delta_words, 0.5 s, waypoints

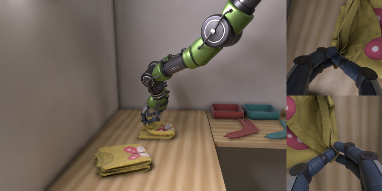R 24 387 1246, -46 87 -15, -88 -44 16, 0, tips 0 -5 145, 12 7 147, -12 7 145. L 8 383 1123, -40 85 33, 91 40 6, 0, tips 0 3 144, 12 -3 147, -12 -9 147. Base. Camera 467, -1 23 97, 100 3 0

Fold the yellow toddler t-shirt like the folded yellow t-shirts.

R left 2 down 1 tipaway 0t500528481i500475486m500480490 L left 1 down 1 near 1 tipaway 0t500474481i500524486m500525486 B500500500
